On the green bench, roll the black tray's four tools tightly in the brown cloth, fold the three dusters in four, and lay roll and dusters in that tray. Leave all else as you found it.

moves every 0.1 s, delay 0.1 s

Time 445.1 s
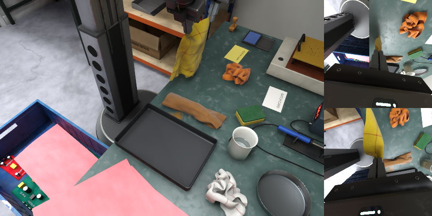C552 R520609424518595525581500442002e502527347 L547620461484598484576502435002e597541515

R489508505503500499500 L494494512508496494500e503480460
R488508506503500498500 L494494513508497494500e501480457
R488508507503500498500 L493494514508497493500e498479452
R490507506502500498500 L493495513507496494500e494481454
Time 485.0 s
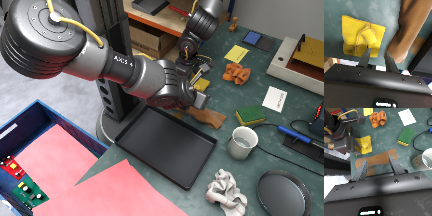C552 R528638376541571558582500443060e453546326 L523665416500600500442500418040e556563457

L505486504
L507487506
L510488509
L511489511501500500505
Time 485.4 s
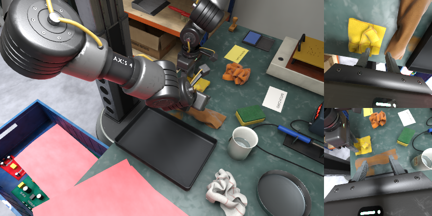C552 R528638376541571558582500442060e453546326 L525659418500600500442499418045e562560459

L513490512
L513492512
L509496509
hold
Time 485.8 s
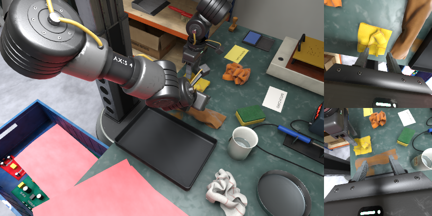C552 R528638376541571558582500442060e453546326 L531655423500600500442500418050e568558463

hold
hold
hold
hold
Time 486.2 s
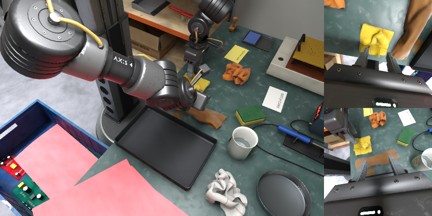C552 R528638376541571558582500442060e453546326 L531655423500600500442500418050e568558463

hold
L497509501500500499492
L495517501501500499500
L493520502502500499500
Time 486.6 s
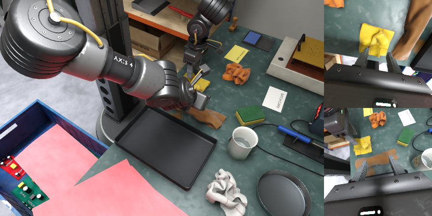C552 R528638376541571558582500442060e453546326 L530659423500600501442501418048e565560463

L494518501502500498500
L494517501502500498492
L495516502
L496515502501500499492
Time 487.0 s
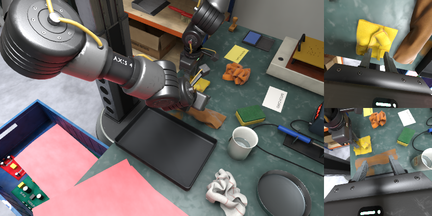C552 R528638376541571558582500442060e453546326 L527667424502600504442505418034e559564461

L498514502502500498500
L498512500502500499492
L498511500501500499500
L499511501501500499492
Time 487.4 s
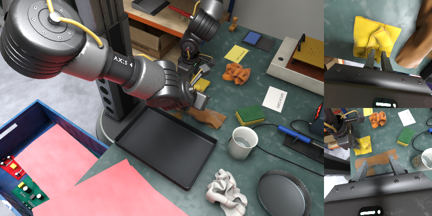C552 R528638376541571558582500442060e453546326 L527672424504600507442508419018e554567459

L499510501502500499500
L499509501
L499508501501501499500
L500507500501500498500
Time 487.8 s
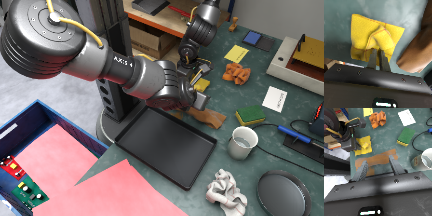C552 R528638376541571558582500442060e453546326 L526676425505599509442510419010e549569458

L499506500501500499500
L499504499501500500497
L498502497500500500508
L497500496499500500500
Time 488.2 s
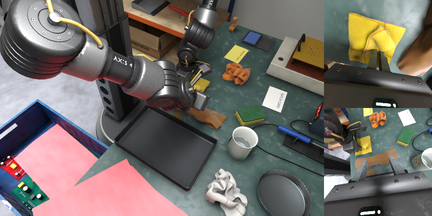C552 R528638376541571558582500442060e453546326 L526678424506599510442512419005e546570457

L497500495498500501500
L497500493
L497500493498500501500
L496500493498500501500
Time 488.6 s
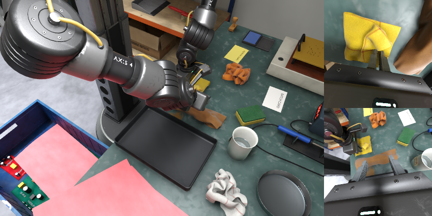C552 R528638376541571558582500442060e453546326 L524678421505600508442509419008e546570457

L497500494498500501500
L497500494
L497500495499500501500
L497500495499500501500
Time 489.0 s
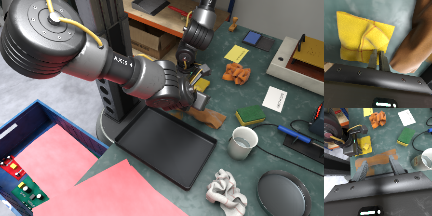C552 R528638376541571558582500442060e453546326 L523678419504600506442507419008e545570456

L497499496499500501500
L498496497498500501500
L499491498498500501500
L500489499498500502500
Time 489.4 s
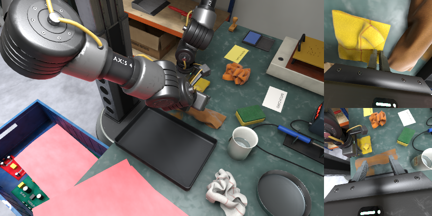C552 R528638376541571558582500442060e453546326 L522676417502600503442504419008e546569456

L501488500498500502500
L501487500498500501500
L500486500498500501513
L501486501
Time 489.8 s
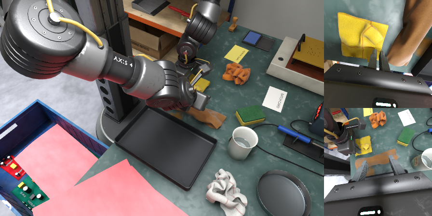C552 R528638376541571558582500442060e453546326 L522671417500600501442501419008e551567458

L504485502500500501526
L508485504e515489501
L510484506500500500539
L513483508
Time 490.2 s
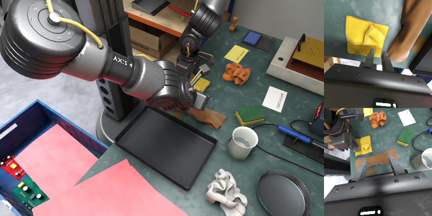C552 R528638376541571558582500442060e453546326 L524665418499600500442500419029e557564459

L514482510500500500524
L516481510
L516483510
L511489507
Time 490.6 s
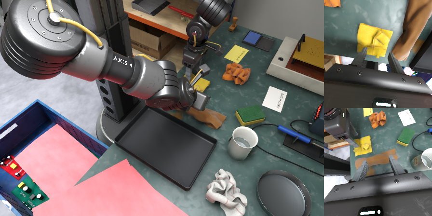C552 R528638376541571558582500442060e453546326 L532656423500600500442499419060e568558463

hold
hold
hold
hold
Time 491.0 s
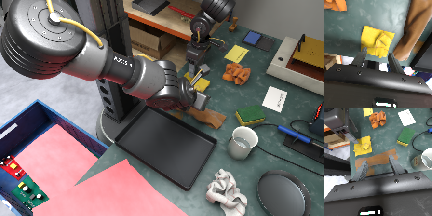C552 R528638376541571558582500442060e453546326 L533655423500600500442500419060e569557464

hold
L500504494500500500492
L499509488
L499511486
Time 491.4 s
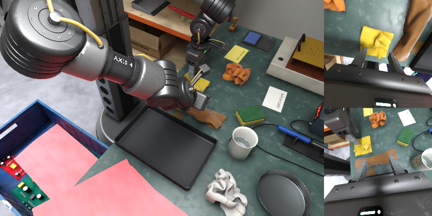C552 R528638376541571558582500442060e453546326 L532657421500600500442500419052e567558462

L499511487500500500492
L499511489
L500511491500500500492
L500510493
